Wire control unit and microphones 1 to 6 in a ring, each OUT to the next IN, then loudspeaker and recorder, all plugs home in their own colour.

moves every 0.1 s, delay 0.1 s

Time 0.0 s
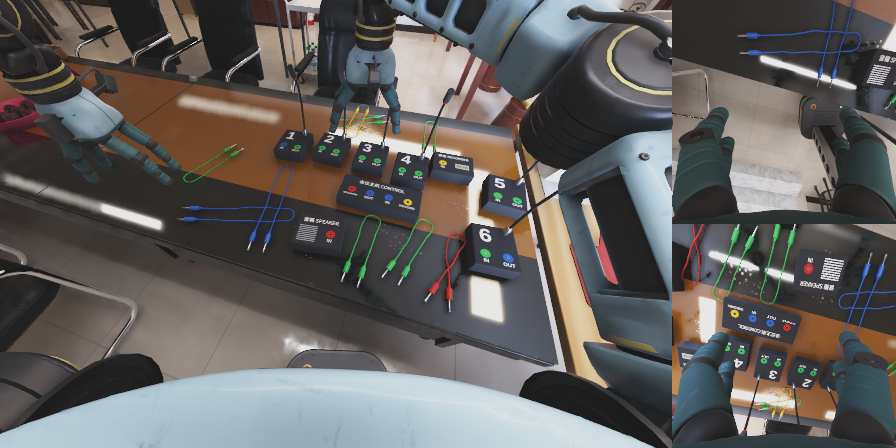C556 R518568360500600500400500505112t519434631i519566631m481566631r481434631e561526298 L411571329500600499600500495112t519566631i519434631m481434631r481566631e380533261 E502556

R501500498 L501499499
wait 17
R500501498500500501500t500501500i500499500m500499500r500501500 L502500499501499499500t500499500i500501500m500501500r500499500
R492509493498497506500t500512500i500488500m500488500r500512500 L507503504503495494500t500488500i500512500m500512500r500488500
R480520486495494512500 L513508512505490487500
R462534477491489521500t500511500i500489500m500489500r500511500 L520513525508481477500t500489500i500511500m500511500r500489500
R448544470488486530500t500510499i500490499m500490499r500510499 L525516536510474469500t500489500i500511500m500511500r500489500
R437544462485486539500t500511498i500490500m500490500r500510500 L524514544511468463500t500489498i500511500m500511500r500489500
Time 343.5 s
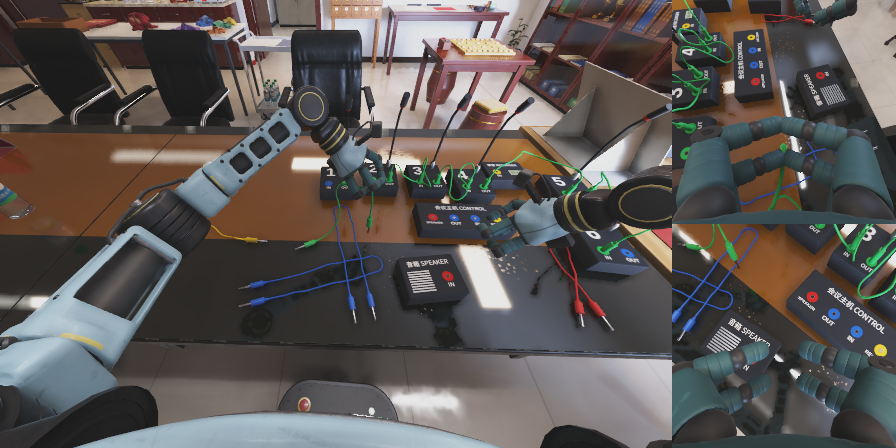C550 R581594322467585541578500562025t519480609i519520609m481520609r481480609e629547228 L531586346567572482474499403000t519503610i519494611m481494608r481506608e436569306 E504550

R502499497 L534549492502518503500
L503559503502512502500e524509495
L477562512
L463558517501502502500
L459552518
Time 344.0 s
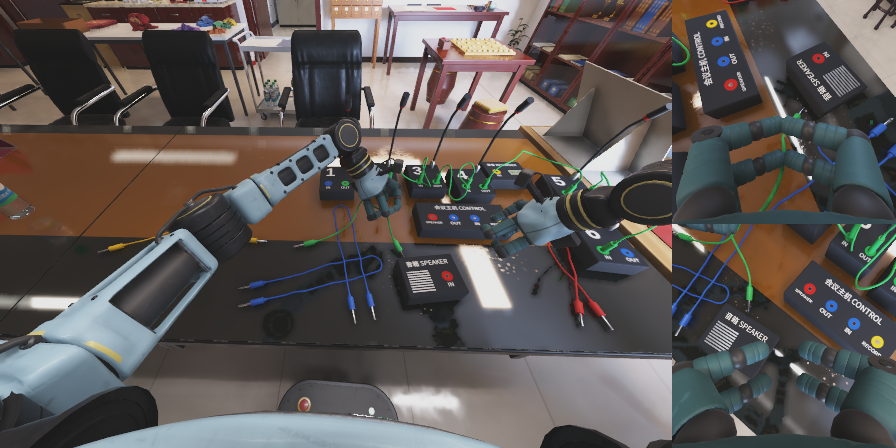C550 R582594321470587540579500561025t519480609i519520609m481520609r481480609e628547228 L537607345560574470455500410000t519503610i519494611m481494608r481506608e453570306 E504550

L463545516501500502500
L467539514
L472533511
L477527509501500501500
L484521506
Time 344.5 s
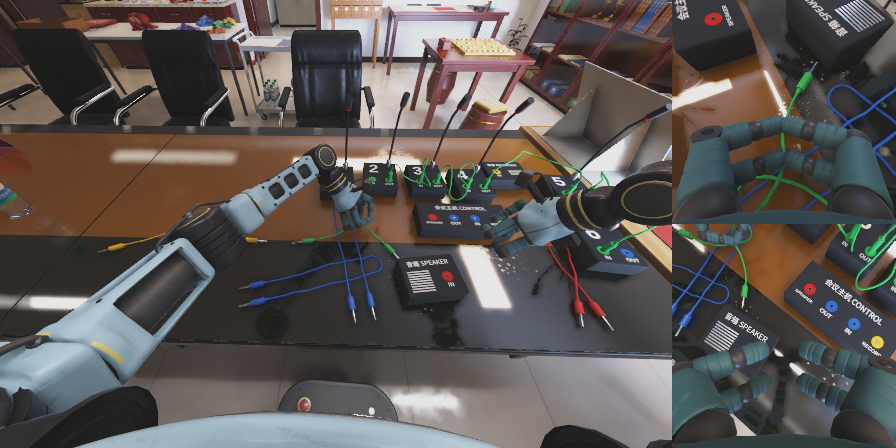C550 R583594321470587540579500561025t519480609i519520609m481520609r481480609e629547228 L524624352559575471455500411000t519503610i519494611m481494608r481506608e450576304 E504550

L489516503
L494510501
hold
hold
hold
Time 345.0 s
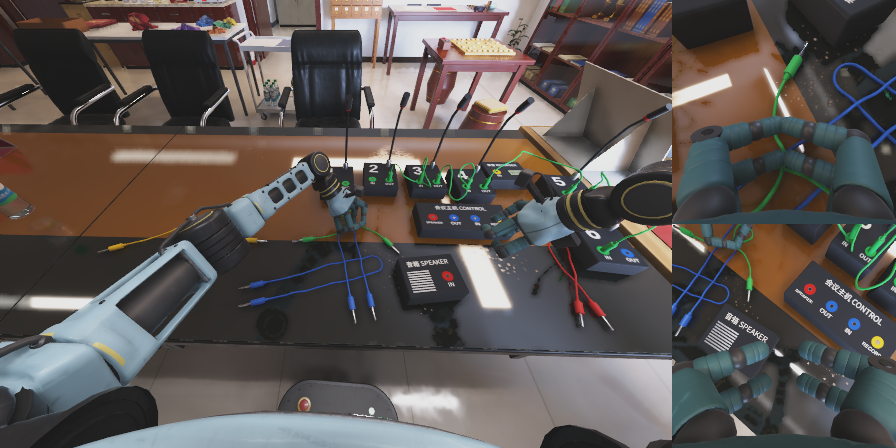C550 R583594321470587540579500561025t519480609i519520609m481520609r481480609e629547228 L521629353558576471455500411000t519503610i519494611m481494608r481506608e451577304 E504550

hold
hold
hold
hold
hold
R498499498 L497499499
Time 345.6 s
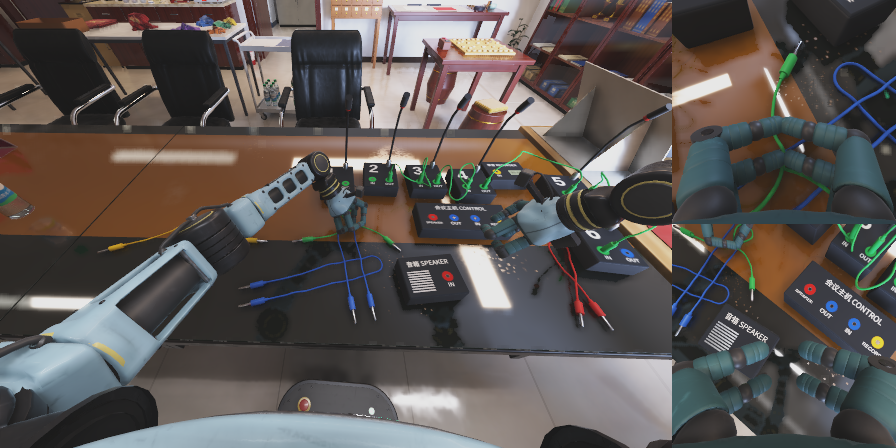C550 R583594321470587540579500561025t519480609i519520609m481520609r481480609e629547228 L521629354558576471455500411000t519503610i519494611m481494608r481506608e451577304 E504550

R497499498
hold
R498499499
hold
hold
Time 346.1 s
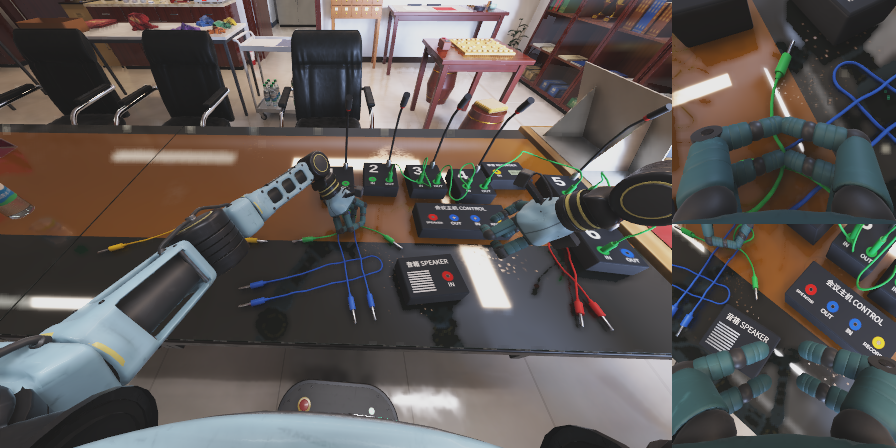C550 R582594321470587540579500561025t519480609i519520609m481520609r481480609e629547228 L521629354558576471455500411000t519503610i519494611m481494608r481506608e450577304 E504550

hold
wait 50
Lt500496496i500509492m500506496r500494496
Lt500511502i500494500m500491503r500508503
Lt500524504i500479503m500478506r500521506
Li500477503m500475505r500524505
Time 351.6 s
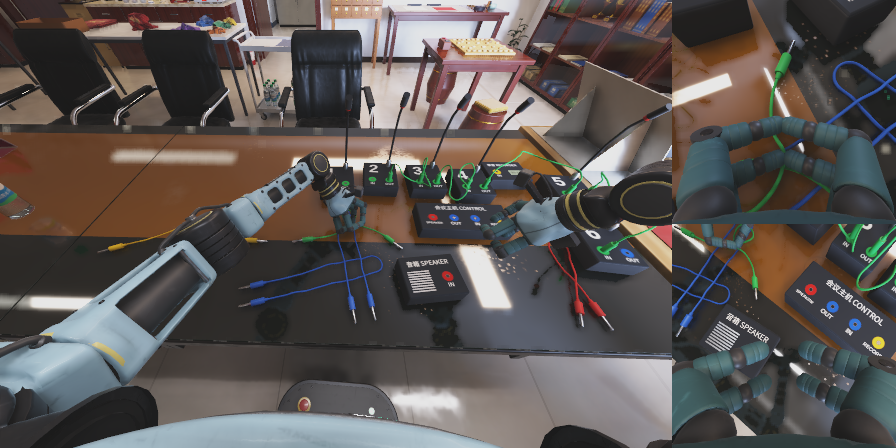C550 R582594321470587540579500561025t519480609i519520609m481520609r481480609e629547228 L521629354558576471455500411000t519505610i519493611m481493609r481507609e450577304 E504550

Lt500518503i500481503m500479504r500520504
Lt500508501m500484502r500510501
Lt500504500m500489501
L499499499m500492501
L498492498500500501500m500492501
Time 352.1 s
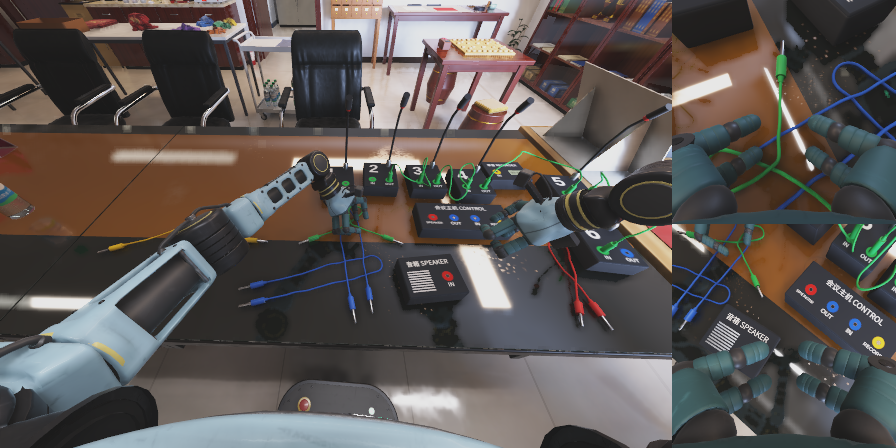C550 R582594321470587540579500561025t519480609i519520609m481520609r481480609e629547229 L521629354558576471455500411043t519530615i519471614m481470614r481530614e450577304 E504550

L497483498501499502500
L494475497502495505500m500495500
L489471494504491509500m500500499
L484473491505487513500m500501499e461492502
L481477490506484516500
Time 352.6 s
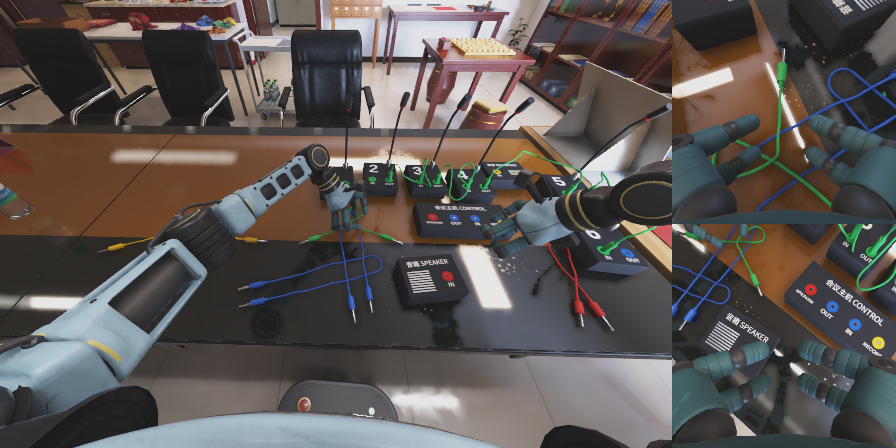C550 R582594321470587540579500561025t519480609i519520609m481520609r481480609e629547228 L519623353555580475459500409044t519530614i519470614m481469615r481530614e444576304 E504550

L481483491505484516500
L483487492504486514500
L486491494502489511500
L489493495502492509500
L492496497501495506500
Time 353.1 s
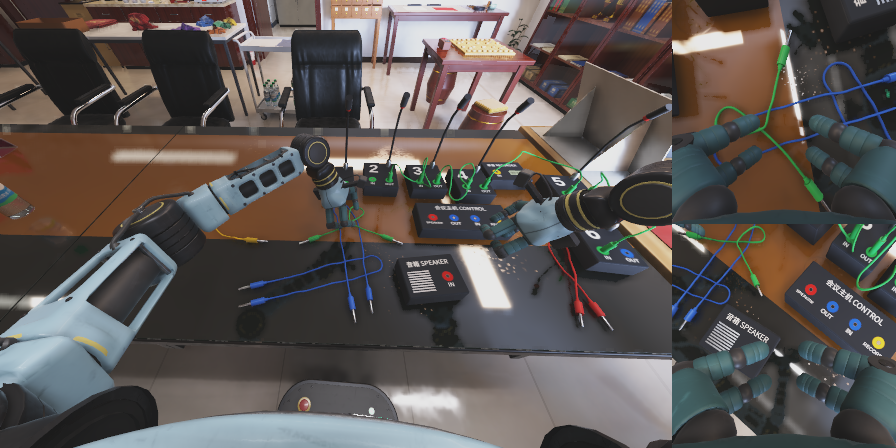C550 R582594321470587540579500561025t519480609i519520609m481520609r481480609e629547228 L512617351541591491478500402044t519530614i519470614m481470614r481530614e432572305 E504550

hold
hold
L499499499
hold
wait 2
R491505507498497498500 L497501499500495503500t500493495i500506495m500507495r500493495
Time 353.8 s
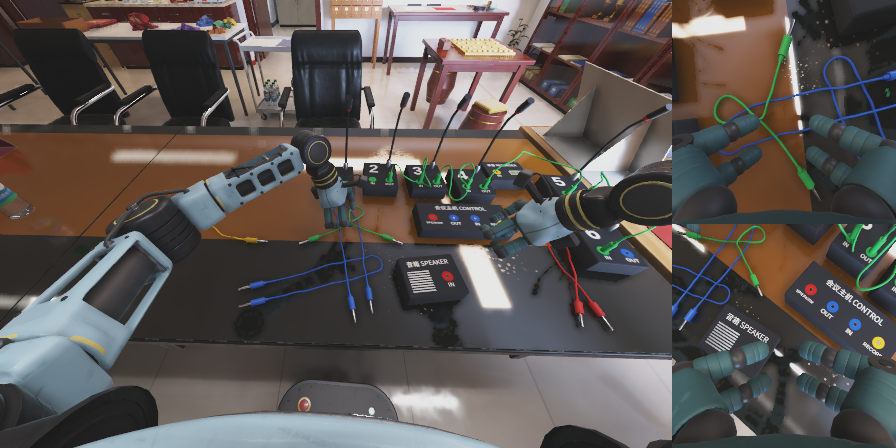C550 R582594321470587540579500561025t519480609i519520609m481520609r481480609e629547228 L510616350537593494482500402044t519530614i519470614m481470614r481530614e431571305 E504550

R483512517495495496500e497548542 L494504498500490506500t500491495i500509495m500509495r500491495
R472520529492492494500e487569566 L489508498501484510500t500491496m500509496r500491496
R463526539490489491500e473569582 L486511498501480513500t500500499i500501499m500501499r500499499
R455531546488487488500 L483513497500476515500t500495497i500507496m500507496r500493496
R449534550487486485500 L481513496498474516500t500497499i500504498m500504498r500496498
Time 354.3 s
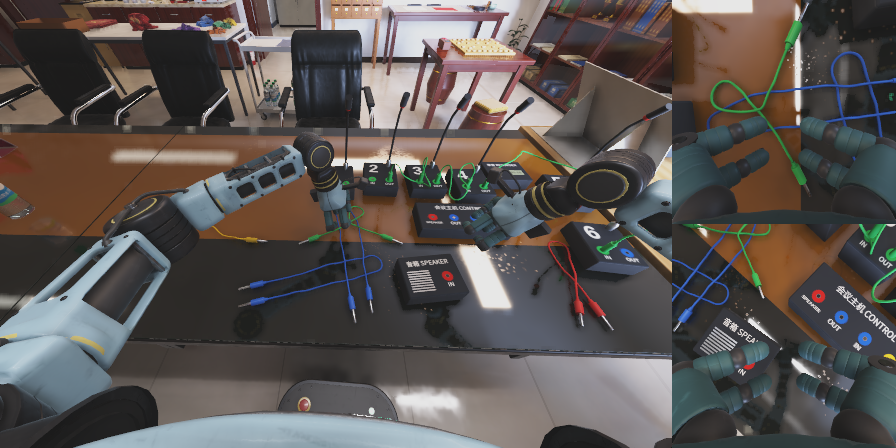C550 R576599328471591531574501567025t519480609i519520609m481520609r481480609e626564245 L508618350529596499496500400028t519522610i519478610m481478610r481522610e430571305 E504550

R446535552488485484500 L480513496497474516500t500494497i500509495m500509495r500491495
R446535552489484483500 L481512496497476515500t500500501i500499501m500499501r500500501
R450533549490485484500 L484510497497479513500
R454531545491486484500 L488508497497483511500
R462526538493489487500 L491506497497488508500r500502501
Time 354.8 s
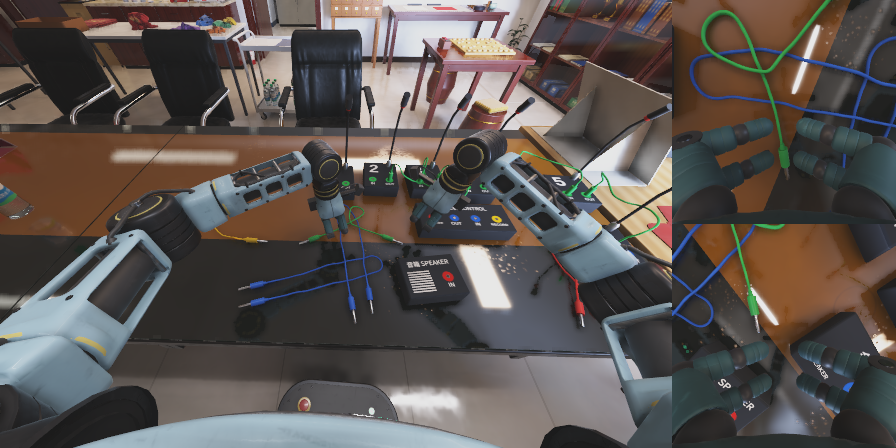C550 R557613348485598509560502580025t519480609i519520609m481520609r481480609e603576278 L501623349508600502530500405021t519519608i519482608m481482608r481518608e432570305 E504550

R470521530496491489500 L494504498498492505500t500501500
R479514521498493492500 L496501498
R486509513499495494500
hold
R497502503
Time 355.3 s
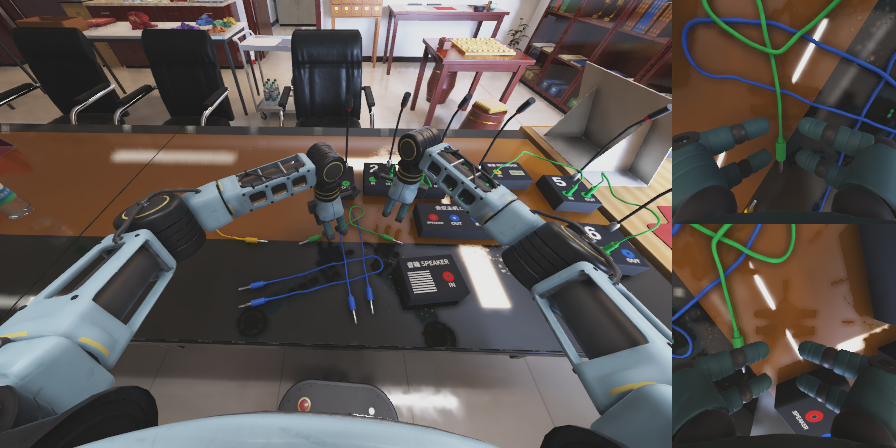C550 R546622360499600500549501587025t519480609i519520609m481520609r481480609e582573292 L498625349500600500541500409024t519520609i519480609m481480609r481520609e434570305 E504550

hold
hold
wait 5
L501500499
hold
hold
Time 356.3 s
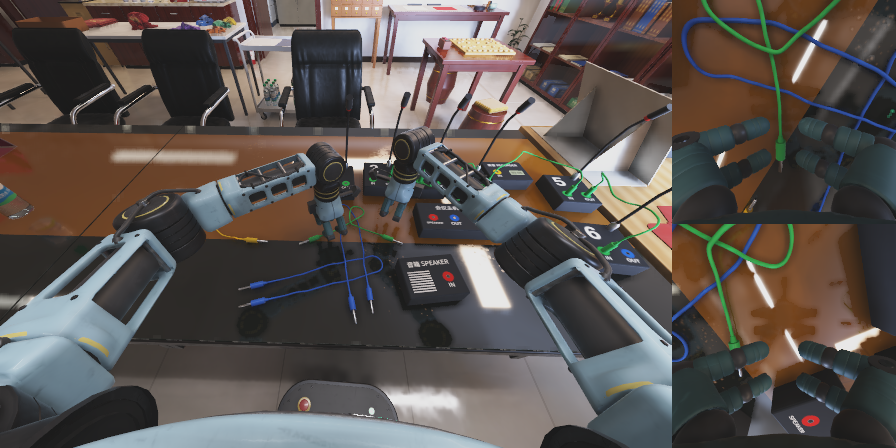C550 R546622361500600500548500588025t519480609i519520609m481520609r481480609e580573293 L498625349500600500541500409024t519520609i519480609m481480609r481520609e434570305 E504550

hold
hold
L500506501500501500500t500499500i500501500m500501500r500499500
L500512502500501501500t500496498i500505497m500505497r500495497
L500519502t500499499i500502499m500502499r500498499
R500500499 L500521501t500496498i500506497m500506497r500494497
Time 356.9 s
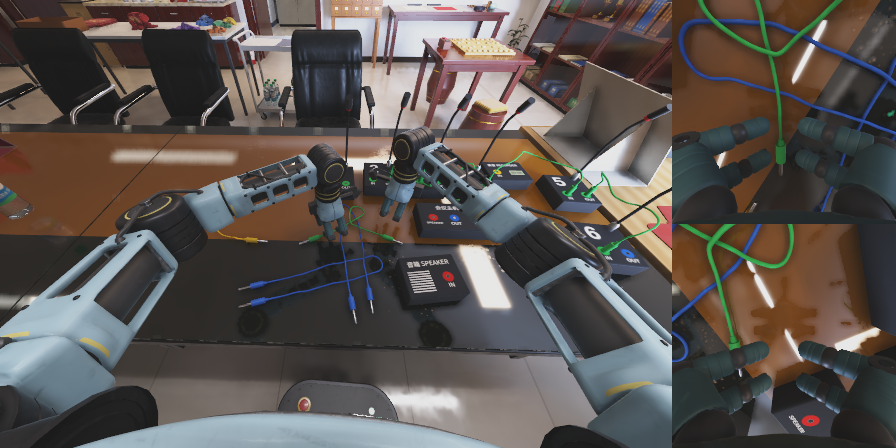C550 R546622361500600500548500588025t519480609i519520609m481520609r481480609e580573293 L498627349500600500540500408022t519519609i519481609m481481609r481519609e435571305 E504550

L500520499t500500501i500501500m500501500r500499500
L500515499t500496499i500505498m500505498r500495498
L500511499t500500501i500500501m500500501r500500501e502501500
L500508499t500497498i500505498m500505498r500495498
Lt500501502i500498503m500498503r500502503
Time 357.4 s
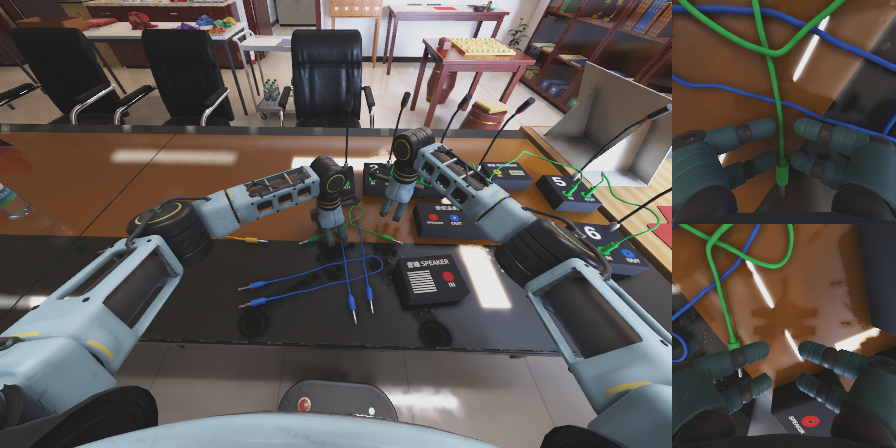C550 R546623361500600500548500588025t519480609i519520609m481520609r481480609e580573293 L499634349499600500540500408013t519515607i519486606m481486606r481514607e437573305 E504550

hold
L499500499t500501502
Lt500496501i500504501m500504501r500496501
hold
Lt500495500
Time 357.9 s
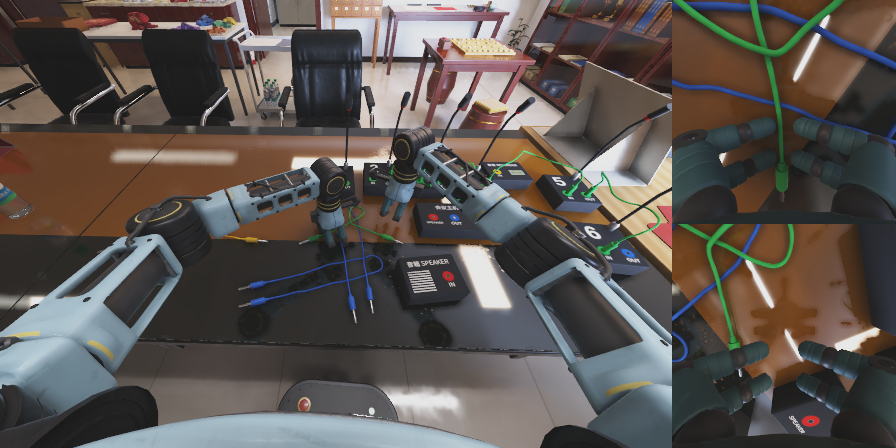C550 R546622361500600500548500588025t519480609i519520609m481520609r481480609e580573293 L499635350500600500540500408013t519515609i519485609m481485609r481514609e436573305 E504550

Lt500495500i500505500m500505500r500495500
Lt500496500i500505500m500505500r500495500
Lt500496501
Lt500496500i500505500m500505500r500495500
Lt500495500i500505500m500500499r500500499
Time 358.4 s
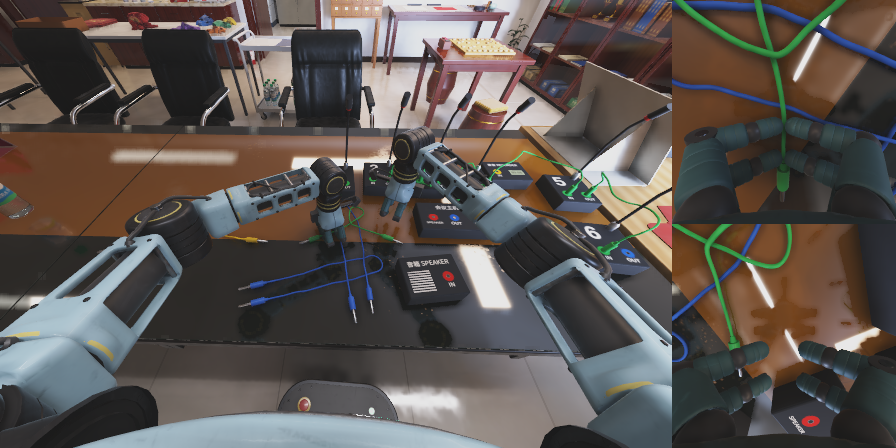C550 R546622361500600500548500588025t519480609i519520609m481520609r481480609e580573293 L498635350500600500540500408000t519508609i519492609m481491609r481508609e436573305 E504550

Lt500499499i500501499m500501499r500499499
Lt500496497i500506496m500506496r500494496
Lt500493494i500510492m500511492r500489492
Lt500492493i500513490m500513490r500487490
hold
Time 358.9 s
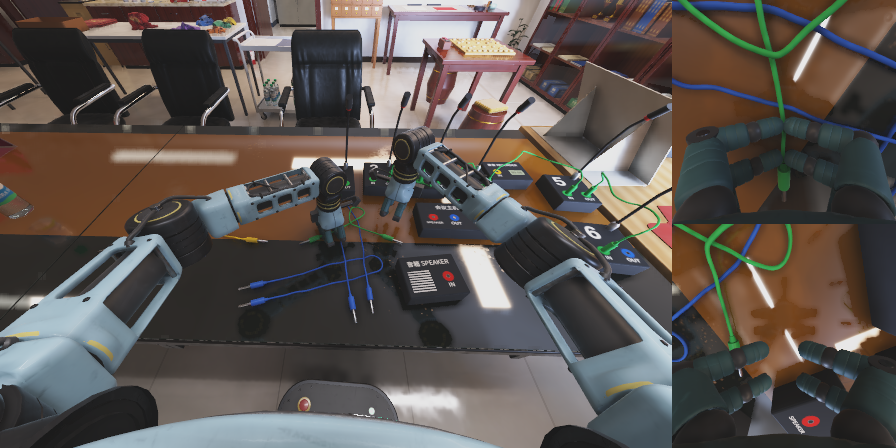C550 R546622361500600500548500588025t519480609i519520609m481520609r481480609e580573293 L498635350500600500540500408000t519507609i519492609m481492609r481508609e436573305 E504550

hold
Lt500493495i500511492
L500497498
L500487498r500488491
L499476497500497500500i500510492m500512491
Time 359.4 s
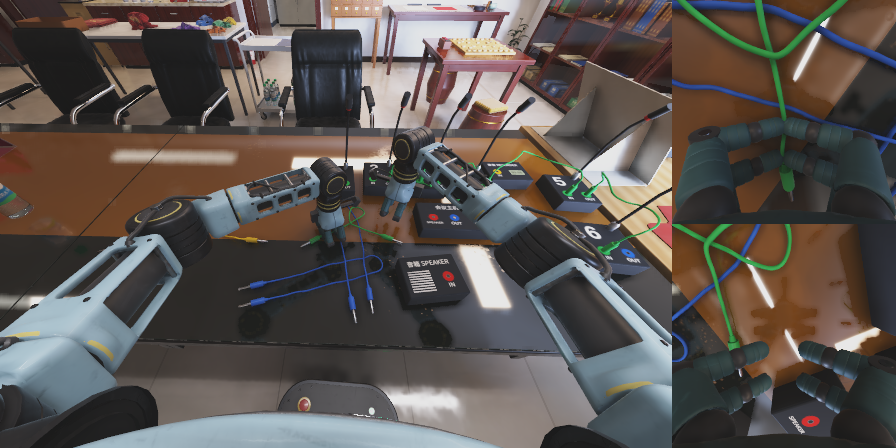C550 R546622361500600500548500588025t519480609i519520609m481520609r481480609e580573293 L498634349499600500540500408000t519506608i519494608m481492609r481507609e436573305 E504550

L498468492500490500500t500495497i500507495m500509494r500492494
R498498497 L496469487500482500500t500497498i500505497m500506496r500494496
R491496491 L495476482500475500500
R482493484 L494483480500470500500t500496497i500506496m500508495r500492495
R471490476 L493491478500468500500t500495496i500508494m500509494r500491494
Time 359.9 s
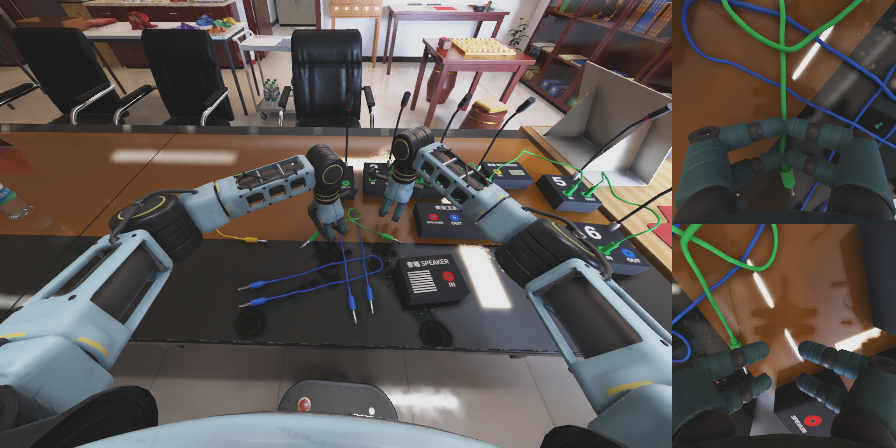C550 R544622360500600500548500588025t519480609i519520609m481520609r481480609e580573292 L497624346500600500557500418000t519506609i519493609m481492609r481507609e433570305 E504550

R465489472 L492495477500468500500t500494496m500510493r500490493
R466489473e497502500 L492499477500467500500t500494495i500510492m500511491r500489491e484505494
R472491477 L492499477500468499500t500493495i500511492m500512491r500488491
R481493484 L493500478500470499500t500493494i500511491
R488496489 L493500479499473500500
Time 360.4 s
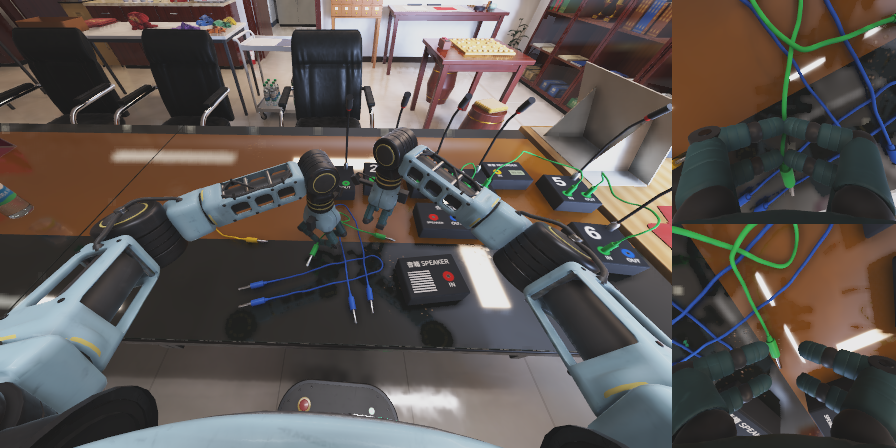C550 R532618351500600500548499588025t519480609i519520609m481520609r481480609e580574292 L494623337500600501587500451000t519506609i519494609m481492609r481507609e426572303 E504550

L494500482499477500500
R497499496 L495500486499482500500
R499499498 L497500490500487500500t500494496i500509494m500510493r500490493
L498500493500492500500t500497498i500505497m500507496r500493496
Lm500506496r500494496
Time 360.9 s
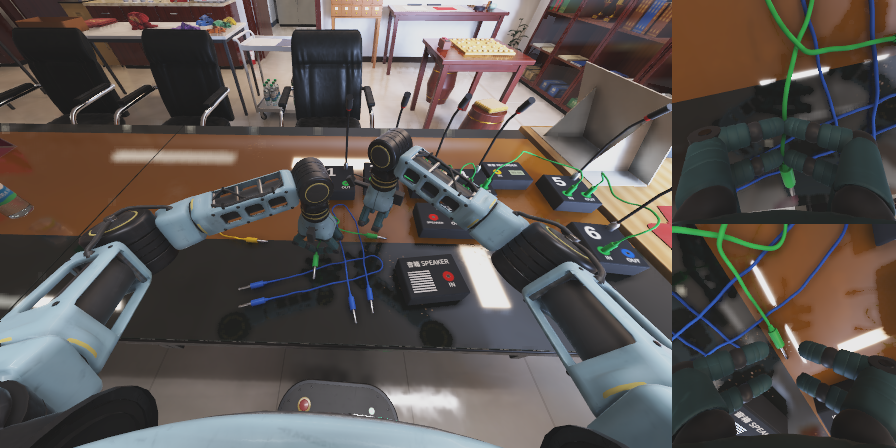C550 R530618349500600500548500588025t519480609i519520609m481520609r481480609e580575292 L492623331500600500597500476000t519506609i519494608m481492609r481507609e422574301 E504550

hold
L500499499
hold
hold
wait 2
R496502498500496500500 L496499492500502500500
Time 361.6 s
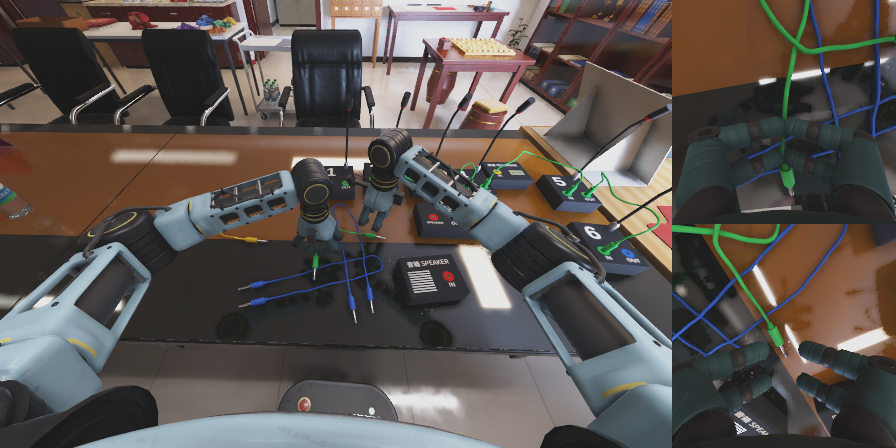C550 R530617349500600500548500588025t519480609i519520609m481520609r481480609e579575292 L492623331500600500598500478000t519506609i519494609m481492610r481508610e422574301 E504550

R490505497500492500500 L491499484500505500500
R484509496500486500500 L484499474500508501500
R479511495500481500500 L480499467500511501500
R478512495501479500500 L480499467500511501500m500507495r500493495
R478513495501478500500 L483499472500510500500t500495497i500507495m500508494r500492494e479497490
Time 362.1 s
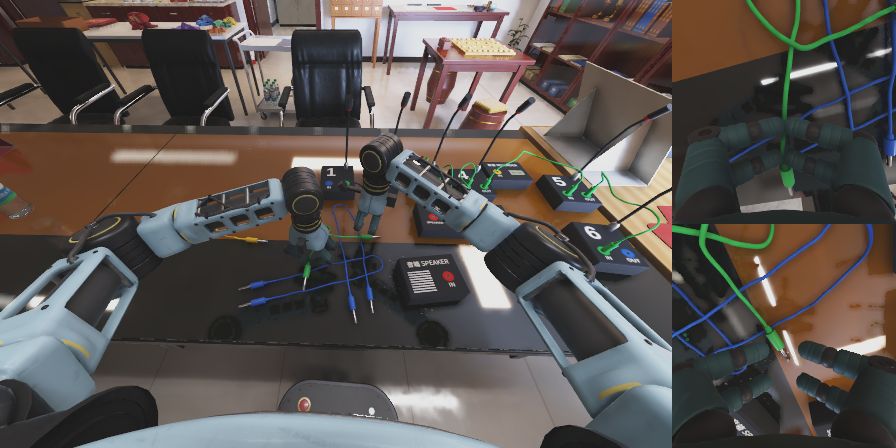C550 R525620348500600500534500594025t519480609i519520609m481520609r481480609e577575293 L487623323500600500595500470000t519506609i519494609m481492610r481508610e416575299 E504550

R480511496500481500500 L488500480499507500500t500495496i500508494m500510493r500491493
R484510496500484500500 L492500486499505500500t500494495i500509493m500511492r500490492
R488507497500488500500 Lt500496497i500506496m500507495r500493495
R493504497 Lt500497498i500505497r500494496
R496502498500496500500
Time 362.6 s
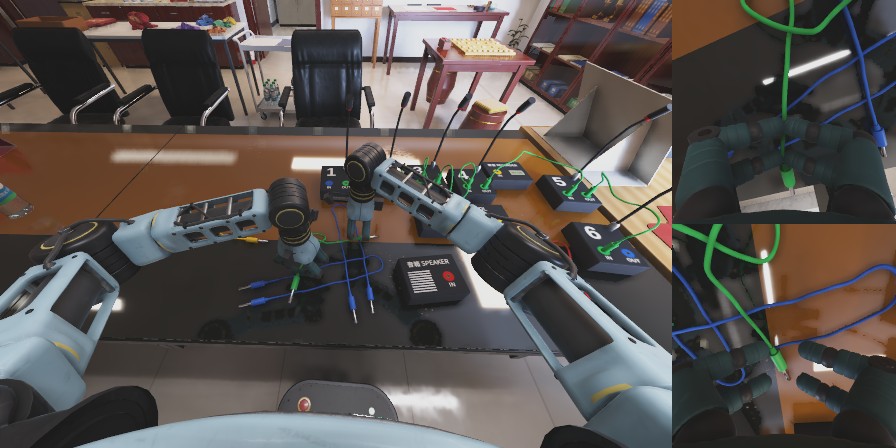C550 R518624347501600500511500599025t519480609i519520609m481520609r481480609e572576293 L483622317500600500592500462000t519506609i519494609m481492610r481508609e410574296 E504550

hold
hold
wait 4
L497499500500501500500
L493499502500503500500
L487499505500505500500
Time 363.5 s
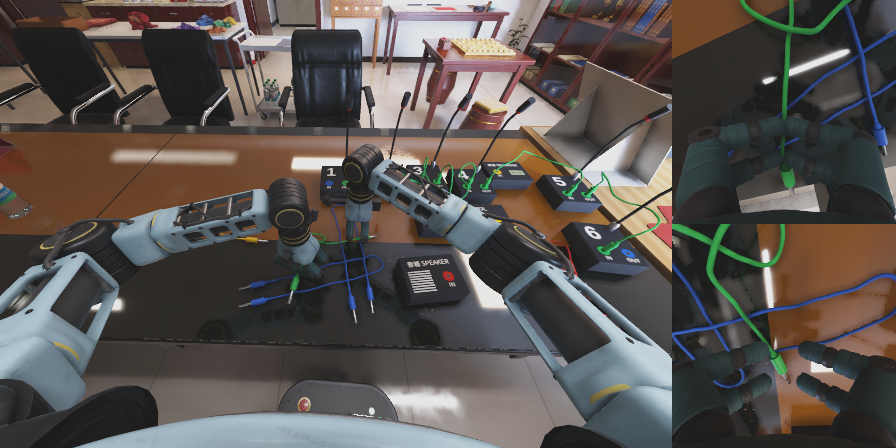C550 R517625347501600500509500600025t519480609i519520609m481520609r481480609e571576294 L483622317500600500592500461000t519506609i519493609m481492610r481508610e410574296 E504550

L483499508500507500500
L483499508500506501500
L486499507500505501500
L490499504501504501500
L494499502
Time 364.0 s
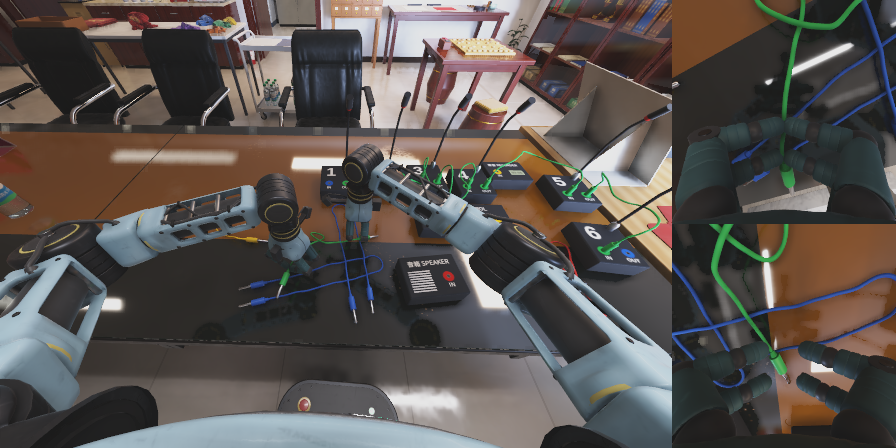C550 R517625347501600500509500600025t519480609i519520609m481520609r481480609e571576294 L477622319500600500589500455000t519506609i519493609m481492610r481508610e406573294 E504550

hold
L499500500
L500500500500500500500
hold
hold
